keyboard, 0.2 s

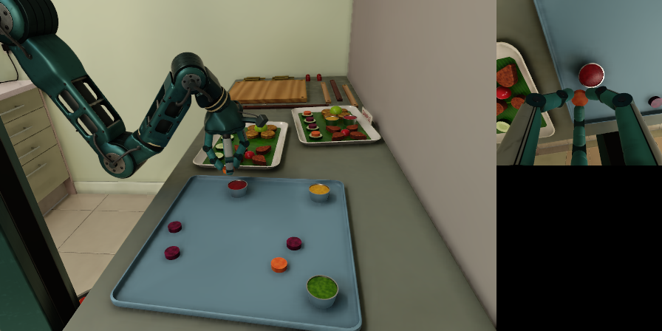R -70 361 708, 0 100 0, -78 0 -62, 24, tips 0 -19 153, 18 10 152, -18 11 152. Base. Camera 427, -3 46 89, 100 6 0

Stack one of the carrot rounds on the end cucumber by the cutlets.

> a15 w53 q2 x15
